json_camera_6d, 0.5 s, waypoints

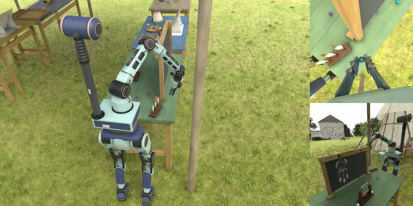R 145 -80 2052, -17 59 79, 73 -46 50, 21. Base. Camera 1360, -5 -78 -62
{"arm": {"position": [0.145, -0.080, 2.052], "rotation": [-0.657, -0.668, 0.350, 0.734, -0.458, 0.501], "gripper": 0.021}, "base": [0.000, 0.000, 0.000]}

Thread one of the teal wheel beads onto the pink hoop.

{"arm": {"position": [0.145, -0.076, 1.923], "rotation": [-0.482, -0.755, 0.446, 0.868, -0.341, 0.361], "gripper": 0.015}, "base": [0.000, 0.000, 0.000]}
